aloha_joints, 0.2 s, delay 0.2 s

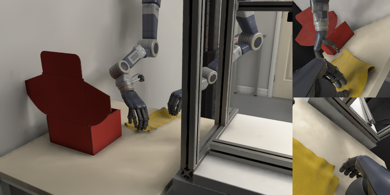R joints -10 23 5 56 34 -61 -81, 519 -51 33, 12 -3 -99, 30 95 0, 68, tips 15 5 124, 21 88 125, 4 89 125, -12 89 122, -27 90 109. L joints -14 -28 -14 86 3 0 -10, 314 18 21, 33 -19 -93, -81 46 -37, 10, tips 15 -34 125, 21 -59 125, 4 -59 125, -13 -60 122, -28 -62 109. Torso joints 742. Base. Camera 1452 559 549, -81 -49 -34, -51 86 -3
[-0.236, -0.488, -0.241, 1.506, 0.046, -0.003, -0.178, 0.10, 0.015, -0.034, 0.125, 0.021, -0.059, 0.125, 0.004, -0.059, 0.125, -0.013, -0.060, 0.122, -0.028, -0.062, 0.109, -0.182, 0.405, 0.080, 0.970, 0.593, -1.066, -1.419, 0.71, 0.015, 0.005, 0.124, 0.021, 0.088, 0.125, 0.004, 0.089, 0.125, -0.012, 0.089, 0.122, -0.027, 0.090, 0.109, 0.742, 0.000, 0.000, 0.000]

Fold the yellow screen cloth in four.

[-0.238, -0.486, -0.239, 1.494, 0.046, 0.001, -0.178, 0.19, 0.014, -0.026, 0.125, 0.021, -0.059, 0.125, 0.004, -0.059, 0.125, -0.013, -0.060, 0.122, -0.028, -0.062, 0.109, -0.206, 0.356, 0.090, 1.045, 0.532, -1.008, -1.260, 0.61, 0.015, 0.013, 0.124, 0.021, 0.082, 0.125, 0.004, 0.086, 0.125, -0.012, 0.082, 0.122, -0.028, 0.084, 0.109, 0.742, 0.000, 0.000, 0.000]
